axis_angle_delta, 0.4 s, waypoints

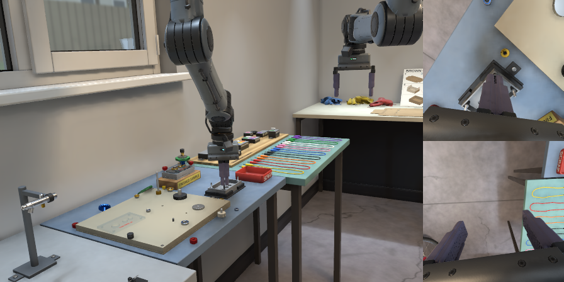R 508 -95 1100, 0 0 -100, 0 100 0, 94. L 252 265 854, 1 0 -100, -37 93 0, 2. Base. Camera -828 -188 1239, 89 40 -21, 40 -91 -6

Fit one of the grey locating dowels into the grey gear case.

right position: 0.0 0.0 -0.1
left position: -0.1 0.0 0.4; rotation: -0.22 0.90 -0.38 0.6; gripper: 1.5
base: 0.0 0.0 0.0
